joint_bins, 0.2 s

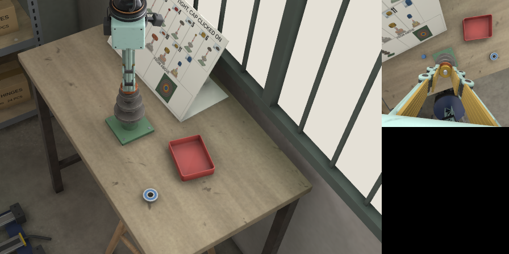R joints 18 41 90 0 49 -169, 833 -259 212, 0 0 -100, -49 -87 0, 34. Torso joints 161. Camera 309 -1225 1379, 39 49 -78, 84 -54 7

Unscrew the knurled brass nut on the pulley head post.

128 128 128 128 128 128 64 128
